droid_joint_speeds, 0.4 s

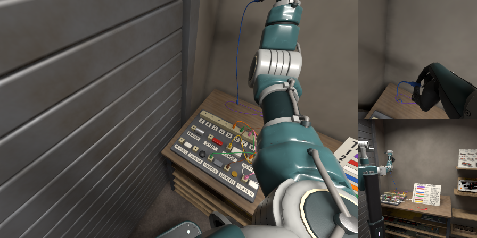R joints 83 40 1 60 -1 -106 24, 589 -572 1423, 17 9 -98, 50 -86 1, 2, tips 18 34 106, 18 57 108, 7 45 62, -11 43 55, -22 42 51. Torso joints 879. Base. Head -25 52. Camera 123 -38 1593, 56 -26 -79, -42 -91 0

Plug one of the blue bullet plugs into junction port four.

[0.00, 0.00, 0.00, 0.00, 0.00, 0.00, 0.00, 1.00, 0.000, 0.000, 0.000, 0.000, 0.000, 0.000, 0.000, 0.000, 0.000, 0.000, 0.000, 0.000, 0.000, 0.000, 0.000, 0.000, 0.000, 0.000, 0.000, 0.00, 0.00]
